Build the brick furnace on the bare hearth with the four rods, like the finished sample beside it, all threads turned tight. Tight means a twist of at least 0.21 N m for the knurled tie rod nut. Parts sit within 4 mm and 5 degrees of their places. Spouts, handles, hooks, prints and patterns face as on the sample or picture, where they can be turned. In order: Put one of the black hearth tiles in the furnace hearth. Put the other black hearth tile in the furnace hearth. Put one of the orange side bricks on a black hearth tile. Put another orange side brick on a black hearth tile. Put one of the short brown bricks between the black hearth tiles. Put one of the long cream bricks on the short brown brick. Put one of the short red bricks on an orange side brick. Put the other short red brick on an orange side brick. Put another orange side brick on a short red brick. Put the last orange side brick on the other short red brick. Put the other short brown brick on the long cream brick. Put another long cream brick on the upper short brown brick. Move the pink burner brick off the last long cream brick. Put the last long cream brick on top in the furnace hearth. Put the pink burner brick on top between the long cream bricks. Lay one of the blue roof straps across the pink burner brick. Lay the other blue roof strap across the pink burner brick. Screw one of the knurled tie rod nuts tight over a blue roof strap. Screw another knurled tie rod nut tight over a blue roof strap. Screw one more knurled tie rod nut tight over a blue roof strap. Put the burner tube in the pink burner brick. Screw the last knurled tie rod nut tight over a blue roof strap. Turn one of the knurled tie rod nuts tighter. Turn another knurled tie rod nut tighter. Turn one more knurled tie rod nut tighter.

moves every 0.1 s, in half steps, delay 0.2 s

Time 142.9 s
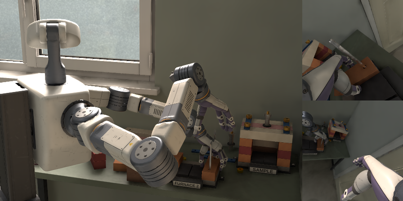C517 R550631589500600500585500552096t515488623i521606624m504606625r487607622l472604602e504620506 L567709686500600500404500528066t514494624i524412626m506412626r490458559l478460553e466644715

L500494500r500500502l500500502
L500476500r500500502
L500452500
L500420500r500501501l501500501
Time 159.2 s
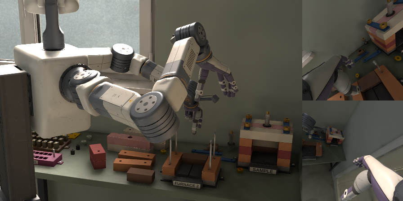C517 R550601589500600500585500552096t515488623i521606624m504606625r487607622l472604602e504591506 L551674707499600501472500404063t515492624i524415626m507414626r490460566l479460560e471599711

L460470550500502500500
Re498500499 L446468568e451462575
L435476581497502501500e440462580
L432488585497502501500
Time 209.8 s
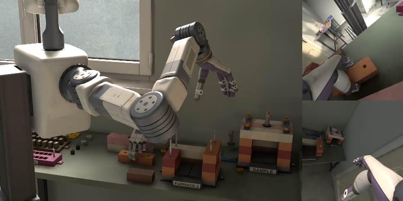C517 R550601589500600500585500552096t515488623i521606624m504606625r487607622l472604602e504591506 L485716728500600500530500595048t515484624i524421625m506421625r490459563l479461557e426631742

L517436489500482500500r500500497l500500498
L525426480500472500500
L531426478500466500500r500499497l500499498
L534430474500462500500e485470516
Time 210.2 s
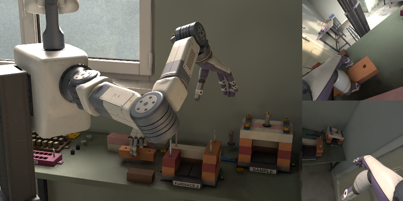C517 R550601589500600500585500552096t515488623i521606624m504606625r487607622l472604602e504591506 L486710727499600500527500596047t516484624i523421625m506421625r490460560l479461555e423628745

L536430474500460500500e487468516
L535432473500460500500r499499499l500499499e486470515
L534434474500462500500e487476513
L534436474498462499500e491476511
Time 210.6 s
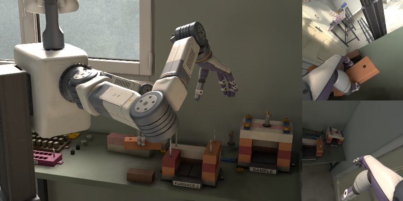C517 R550601589500600500585500552096t515488623i521606624m504606625r487607622l472604602e504591506 L492696723499600500503500600047t516484624i523421625m506421625r490459557l479460553e420622748

L535436475498460499500r500499499l500499499
L535436473500460500500
L535434473500460500500
L535436473500462500500
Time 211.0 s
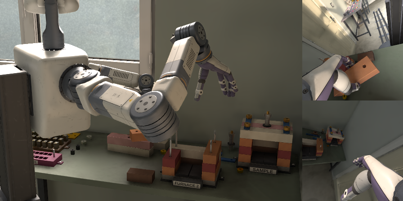C517 R550601589500600500585500552096t515488623i521606624m504606625r487607622l472604602e504591506 L500682717499600499473500596047t516484624i523421625m506421625r490458557l478459552e418617750

L534436474498462499500
L535436473500460500500e506466506
L534438474500460500500e511460505
L535440473501462498500
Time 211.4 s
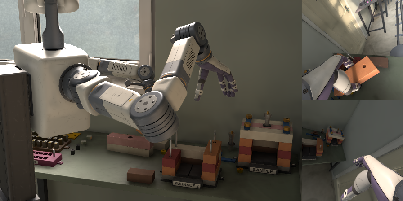C517 R550601589500600500585500552096t515488623i521606624m504606625r487607622l472604602e504591506 L506670712499600500451500587047t516484624i523421625m506421625r490457556l478458551e419612752

L534444474499462497500
L534458474498462499500t502460486i499523495
L535474475498460499500
L535496473500460500500
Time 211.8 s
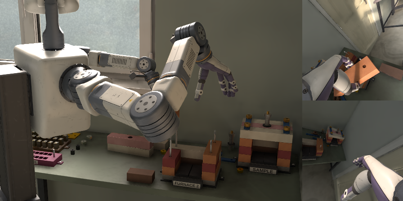C517 R550601589500600500585500552096t515488623i521606624m504606625r487607622l472604602e504591506 L513658707500600500430500571047t516484624i523421625m506421625r490457556l478458551e421605752

L535516473500460500500
L534530474500462500500
L533536476500464500500
L525536480500470500500e532508485
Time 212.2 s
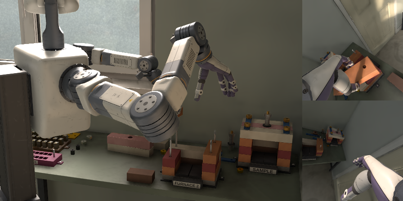C517 R550601589500600500585500552096t515488623i521606624m504606625r487607622l472604602e504591506 L521656701500600499412501547047t514484624i524422625m506421625r490457556l478458551e427603751

L516534487500482500500
L506526494
L501512498500498500500t505459486
hold
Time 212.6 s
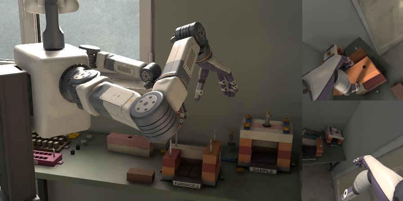C517 R550601589500600500585500552096t515488623i521606624m504606625r487607622l472604602e504591506 L526662698500600499404500529047t514484624i524422625m506421625r490457556l478458551e432605748

hold
hold
hold
hold
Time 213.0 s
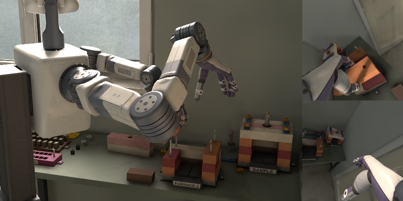C517 R550601589500600500585500552096t515488623i521606624m504606625r487607622l472604602e504591506 L526665697500600499404500527047t515484624i524422625m506421625r490457556l478458551e433606747

L498504499501498498500
L498510499
L497514498503498499500
L498514499
L498518499
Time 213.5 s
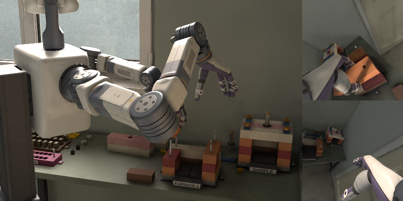C517 R550601589500600500585500552096t515488623i521606624m504606625r487607622l472604602e504591506 L526666697501600500404501526047t515484624i524422625m506421625r490457556l478458551e433607747

L499526502
L499544502
L500560500
L498572499
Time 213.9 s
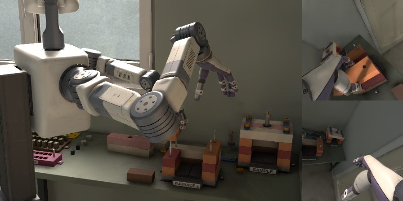C517 R550601589500600500585500552096t515488623i521606624m504606625r487607622l472604602e504591506 L526670697501600501403501526047t515484624i524422625m506421625r490457556l478458551e433609747

L498570499
L500556500
L500540500e504514493
L500526500
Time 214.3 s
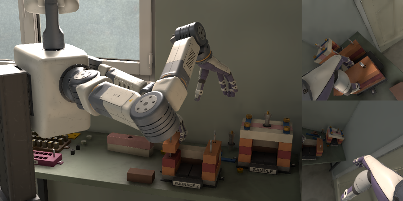C517 R550601589500600500585500552096t515488623i521606624m504606625r487607622l472604602e504591506 L526685697501600500403500526047t515484624i524422625m506421625r490457556l478458551e433616745

L498518499
hold
hold
L500500500t506459487i497523495
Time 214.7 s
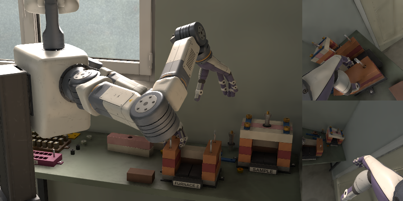C517 R550601589500600500585500552096t515488623i521606624m504606625r487607622l472604602e504591506 L526690697501600501403501526047t515484624i524422625m506421625r490457556l478458551e434618744

hold
hold
Lt502478496i499512499m500511498
Lt499500500i501500500m501500500
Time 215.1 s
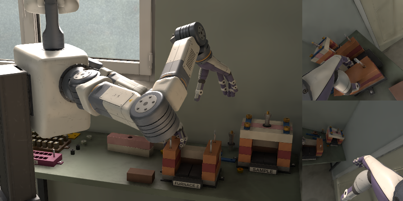C517 R550601589500600500585500552096t515488623i521606624m504606625r487607622l472604602e504591506 L526690697501600501403501526048t515484624i523421625m506421625r490457556l478458551e434619744

Lt500502500i501498500m500498500
Lt500504500i500496500m500496500
Lt500511500i500490500m500490500r500501502l500501501
Li500490500m500490500r500503503l501502505
Lt500506500i500496500m500496500r500502506l500501503
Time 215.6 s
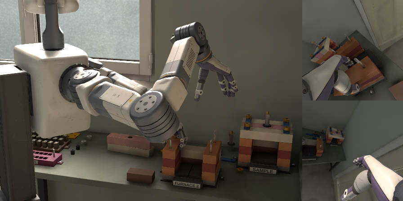C517 R550601589500600500585500552096t515488623i521606624m504606625r487607622l472604602e504591506 L526690697501600501403501526053t515487624i523419626m506419626r490457556l478458551e434619744

Lt500500499i500501500r500501504l501502504
L500498500t500498500m500502500l501502503
Lr500500502
L500488500r500500502l500500502
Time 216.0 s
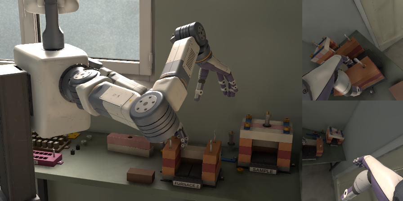C517 R550601589500600500585500552096t515488623i521606624m504606625r487607622l472604602e504591506 L526690697501600501403501526070t515496625i523411626m506411626r490460561l478460555e434619744

L498472499r500500502
L494454498500492500500r500500502l500500501
L486446496499482502500r500500502l500500502
L479448491499472502500r500500502
